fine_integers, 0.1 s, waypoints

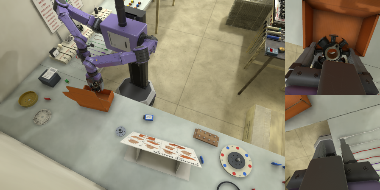R 379 -175 151, 21 0 -98, 0 -100 0, 43. L 518 29 143, 20 5 -98, 20 -98 -1, 86. Base. Camera 931 672 1105, -45 -27 -85, -47 88 -3
37853,-17502,15076,31231,-49,3272,4254,51769,2890,14270,-30799,-3136,-3152,8571,0,0,0

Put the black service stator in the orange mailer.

37810,-17459,15073,31250,-39,3287,4254,55494,-1533,12034,-30733,-3617,-3299,7375,-12,0,1
